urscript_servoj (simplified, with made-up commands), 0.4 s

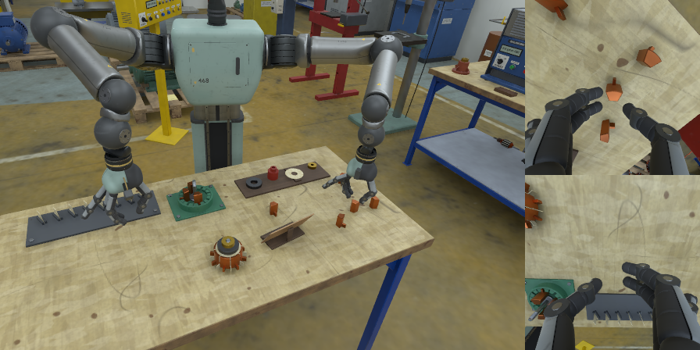R joints 120 34 -130 91 -67 23 -149, 584 -269 157, 0 -1 -100, 37 -93 1, 30, tips 0 -24 145, 23 22 146, 0 23 146, -23 102 130. L joints 113 64 -129 103 -70 5 -6, 486 416 69, 1 0 -100, 68 73 1, 29, tips 0 24 145, 23 -23 147, 0 -22 146, -23 -102 129. Torso joints 745. Base. Camera 1311 -75 771, -80 17 -57, 17 98 5
right: servoj([2.0908, 0.5962, -2.2765, 1.5937, -1.1717, 0.4044, -2.5964])
right: rq_move(195)
right: set_thumb([0.000, -0.024, 0.145])
right: set_index([0.023, 0.022, 0.146])
right: set_middle([0.000, 0.023, 0.146])
right: set_ring([-0.023, 0.102, 0.130])
left: servoj([1.9730, 1.1110, -2.2440, 1.8009, -1.2242, 0.0926, -0.1057])
left: rq_move(197)
left: set_thumb([0.000, 0.024, 0.145])
left: set_index([0.023, -0.023, 0.147])
left: set_middle([0.000, -0.022, 0.146])
left: set_ring([-0.023, -0.102, 0.129])
set_torso([0.745])
set_base([0.000, 0.000, 0.0000])

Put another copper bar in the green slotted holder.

right: servoj([2.0911, 0.5967, -2.2764, 1.5945, -1.1718, 0.4041, -2.5962])
right: rq_move(196)
right: set_thumb([0.000, -0.025, 0.145])
right: set_ring([-0.023, 0.102, 0.129])
left: servoj([1.9209, 1.1037, -2.2488, 1.7845, -1.1763, 0.0688, -0.1107])
left: rq_move(210)
left: set_thumb([0.000, 0.019, 0.145])
left: set_index([0.023, -0.018, 0.147])
left: set_middle([0.000, -0.018, 0.146])
left: set_ring([-0.023, -0.103, 0.129])
set_base([0.000, 0.000, 0.0001])
